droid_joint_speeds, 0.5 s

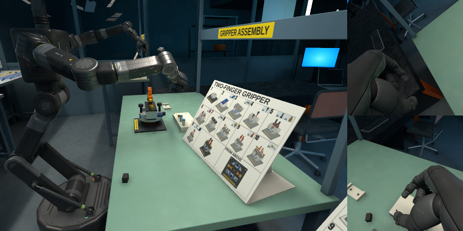R joints 67 40 -53 56 104 -63 0, 623 -230 201, -18 62 -77, 96 27 0, 16, tips 15 25 124, 15 69 126, 7 44 72, -10 40 64, -22 39 59. L joints 114 72 -98 93 84 -69 23, 511 425 326, 0 1 -100, -100 0 0, 17, tips 15 -24 124, 16 -69 126, 7 -43 74, -10 -40 66, -21 -39 60. Torso joints 370. Base. Camera 422 -1213 429, 19 92 -35, 98 -20 0

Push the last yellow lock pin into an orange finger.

[-0.01, -0.35, -0.22, -0.40, -0.41, 0.19, -0.68, 0.84, 0.000, 0.000, 0.000, 0.000, 0.000, 0.000, 0.000, -0.001, 0.002, 0.000, 0.000, 0.003, 0.000, 0.000, 0.000, 0.00, 0.00, 0.00, 0.00, 0.00, 0.00, 0.00, 0.83, 0.000, 0.000, 0.000, 0.000, 0.000, 0.000, 0.000, 0.000, 0.000, 0.000, 0.000, 0.000, 0.000, 0.000, 0.000, 0.000, 0.000, 0.000, 0.000]
